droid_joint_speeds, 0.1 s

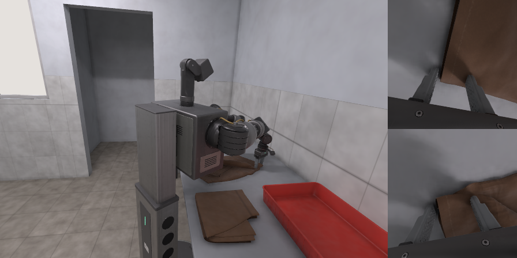R joints 86 -15 -138 25 -61 43 50, 656 -65 17, -5 4 -100, -100 -3 5, 60. L joints 88 -4 -133 32 -65 37 46, 659 160 15, -8 -1 -100, -100 -3 8, 47. Torso joints 714. Base. Camera -460 -658 638, 62 73 -30, 77 -64 4

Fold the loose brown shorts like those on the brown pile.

[0.01, 0.05, 0.13, 0.07, -0.07, -0.12, -0.05, 0.60, 0.01, 0.03, 0.08, 0.07, -0.02, -0.08, 0.01, 0.67, 0.000, 0.000, 0.000, 0.00]
